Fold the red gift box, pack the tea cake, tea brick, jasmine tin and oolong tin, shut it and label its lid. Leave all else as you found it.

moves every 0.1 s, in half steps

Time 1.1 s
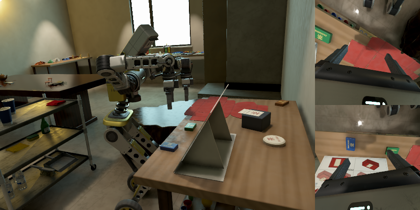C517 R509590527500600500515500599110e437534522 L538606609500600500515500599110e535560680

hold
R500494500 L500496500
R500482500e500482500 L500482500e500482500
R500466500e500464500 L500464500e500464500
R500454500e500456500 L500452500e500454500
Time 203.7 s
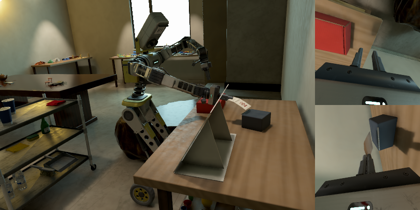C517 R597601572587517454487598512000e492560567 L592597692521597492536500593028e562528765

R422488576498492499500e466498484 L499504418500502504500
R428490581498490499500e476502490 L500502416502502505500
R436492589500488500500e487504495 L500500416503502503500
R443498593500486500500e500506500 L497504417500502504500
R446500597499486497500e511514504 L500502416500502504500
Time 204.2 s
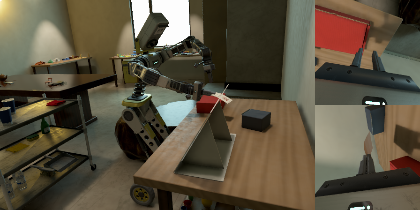C517 R579599593591517462486598510000e486560565 L592598672517598493538500593028e568528742

R448500598499486497500e523516512 L500502416500502504500
R450502598500486500500 L500502416500502504500
R457502601500486500500 L500502416501500503500
R470508602500484500500 L500502416503502503500
R501516600501484498500e567528547 L500502416502502505500
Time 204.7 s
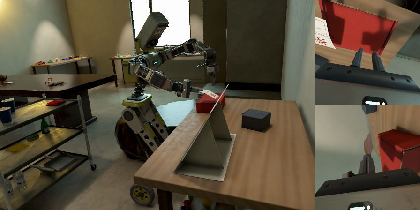C517 R566600623596516476485599507000e496566570 L591598646512599495539500592028e566533718

R527524593499486497500e573530560 L500502420500502504500
R535522573498490499500e556522548 L499502437
R528516548500492500500 L500500457500500500500
R514508523 L500500478500500500500
R504504506
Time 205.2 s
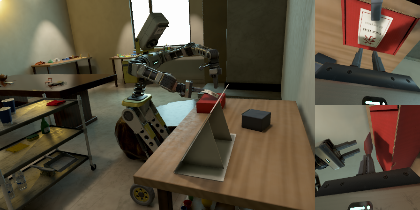C517 R572604639598515484486599506000e509572581 L591599631510599496540500592028e561538701

hold
hold
hold
hold
R505508498 L501510498
R509518495 L501524498
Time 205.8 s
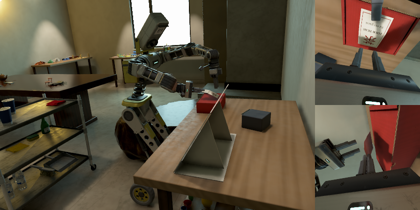C517 R573605639598515484486599506000e508572581 L591599631510599495540500592028e561539701

R509522495 L501536498
R505520498 L500544500e501516496
R502520501 L500548500
R499520502 L500548500
R496520500 L502544501
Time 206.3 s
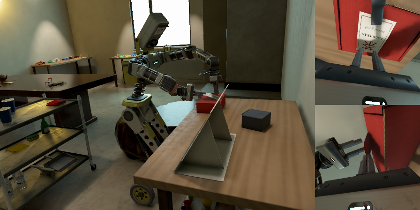C517 R574611639598515484486599506000e508575582 L591611631510599496540500592028e562544700

R495520502 L500538500
R496512500 L500530500
R498504499 L500524500
R500500500 L500520500
L500524500
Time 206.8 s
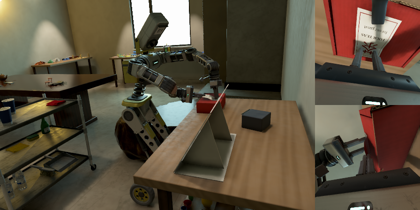C517 R573614639598515484486599506000e508577582 L591618631510599495540500592028e562548700

hold
hold
R497500501500498500513
R495500502e504494501
R490500504
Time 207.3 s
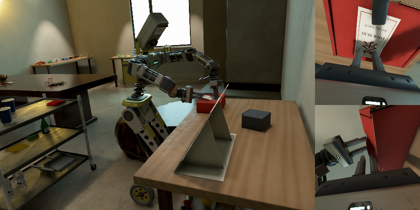C517 R573614639598514485486599506013e508576582 L591618631510599495540500592028e562548700

R479500509
R467500513
R458498518 L500520500
R458494520 L495506502
R464492515 L487492506
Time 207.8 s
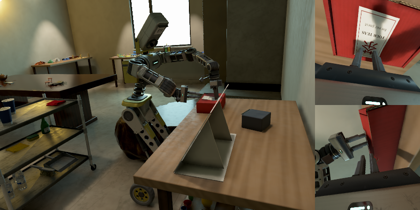C517 R563613643598515485486599506013e508580583 L591618631510599496540500592028e562548700

R479492509 L469490513e508470523
L458492520
R500500500 L464508515
L479520509
L490522504
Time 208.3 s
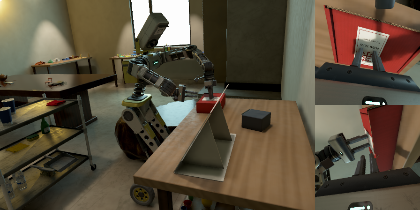C517 R561612644598515485486599506013e508581584 L583618634510599495540500592028e564543705

L495524502
L495526502
L495522502
L490506504
L482490508
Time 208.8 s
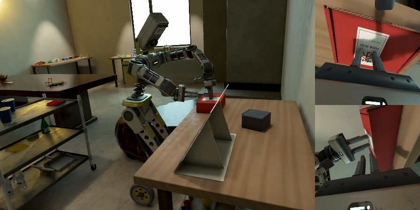C517 R561612644598515485486599506013e508581584 L583618634511599495540500592028e564543705

L469488513
L458492518
L464508515e502482512
L479520509e501496503
L490524503
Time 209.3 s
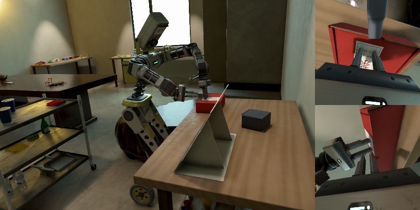C517 R561612644598515485486599506013e508580584 L574618638510599495540500592028e565539709

L497522501
hold
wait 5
R503500499
hold
hold
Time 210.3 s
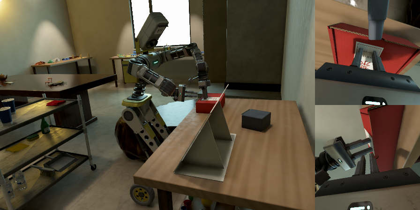C517 R561612644598515485486599506013e508580584 L574618638510599495540500592028e565540709

R503484497499502493540e489514496 L500496500501500503540
R505464493498504484540e481524494 L507468499501500503540
R499452482497510481540e473528491 L522430498498498499536
R491446468496518483524e470528490 L534408501
R488448454496524488500e467530491 L549408502500500500500
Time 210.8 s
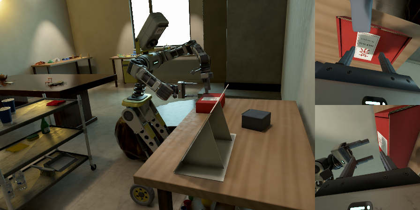C517 R560601639597501475499600504070e502586582 L580603638510599495539500592070e565534711

R487454452497526492500e466532493 L553418502
R489464459498522495500e471528497 L544436503
R492476473500516496500e478522500 L531456504
R497488486e488514502 L516478502
Re497504501
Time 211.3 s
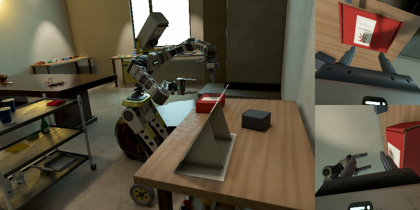C517 R558593631592498461503600502070e496592581 L588590639510599496539500592070e563530711

hold
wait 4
R497502501
hold
hold
hold
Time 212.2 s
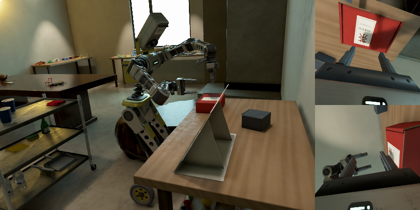C517 R558594631592498462504600502070e496593581 L588590639510599496539500592070e563530711

hold
hold
hold
hold
hold
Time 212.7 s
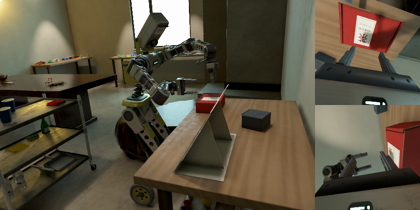C517 R558594631592498462504600502070e496593581 L588590639510599496539500592070e563530711

done
